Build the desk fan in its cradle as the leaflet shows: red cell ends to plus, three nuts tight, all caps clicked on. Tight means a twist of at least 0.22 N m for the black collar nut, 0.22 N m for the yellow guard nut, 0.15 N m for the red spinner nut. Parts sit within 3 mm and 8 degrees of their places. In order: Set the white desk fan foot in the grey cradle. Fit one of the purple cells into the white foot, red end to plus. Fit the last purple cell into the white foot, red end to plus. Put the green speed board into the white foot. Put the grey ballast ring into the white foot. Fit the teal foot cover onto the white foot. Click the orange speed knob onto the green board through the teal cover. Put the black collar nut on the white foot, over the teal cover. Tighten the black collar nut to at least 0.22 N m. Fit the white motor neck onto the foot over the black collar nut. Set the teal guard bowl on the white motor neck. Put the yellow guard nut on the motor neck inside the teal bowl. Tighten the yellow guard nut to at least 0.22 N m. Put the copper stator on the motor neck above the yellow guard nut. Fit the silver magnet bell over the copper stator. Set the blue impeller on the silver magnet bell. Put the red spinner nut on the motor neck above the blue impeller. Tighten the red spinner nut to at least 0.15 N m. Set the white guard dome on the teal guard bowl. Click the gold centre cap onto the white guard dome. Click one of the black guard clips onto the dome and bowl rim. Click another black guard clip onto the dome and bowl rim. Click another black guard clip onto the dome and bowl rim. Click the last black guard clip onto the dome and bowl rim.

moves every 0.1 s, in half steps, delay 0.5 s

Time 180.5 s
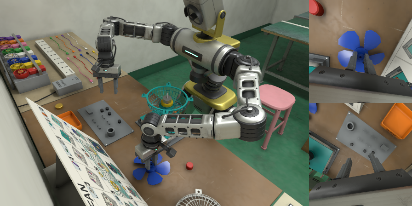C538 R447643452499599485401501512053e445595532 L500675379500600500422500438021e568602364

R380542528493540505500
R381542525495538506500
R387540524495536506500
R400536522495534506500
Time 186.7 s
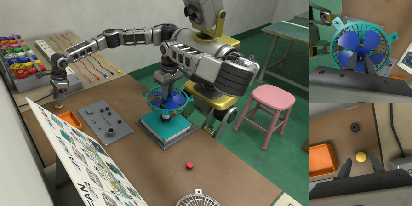C538 R379669469477596482437500578053e445607526 L516635437500600500422500438021e553574376

L500496500
L500476500
L500456497500498500500
L507450483500490500500
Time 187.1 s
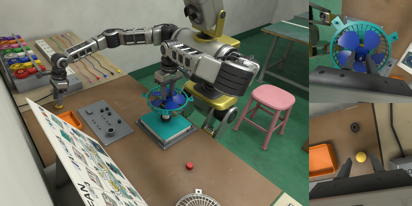C538 R379669469477596482437500578053e445607526 L516635437500600500422500438030e553574376

L513458464500482500500
L519480450500474500500
L522502441500468500513
L529516423500460500500e579518466
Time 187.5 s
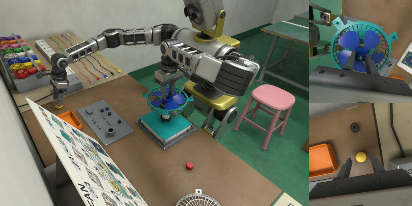C538 R379669469477596482437500578053e445607526 L516633437500600500422500438030e553573376

L535526407500452500500e595528465
L539542399500448500500e600540468
L537560400500448500500
L535576407499450498500
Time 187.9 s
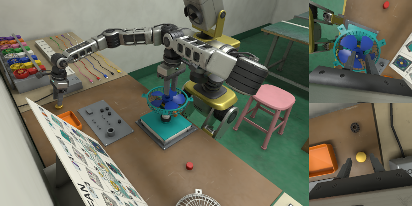C538 R379669469477596482437500578053e445607526 L518625431500600500430500429030e562571373

L533588415497454500500
L529596420497458500500
L529598426498460501500
L526592433500464500500
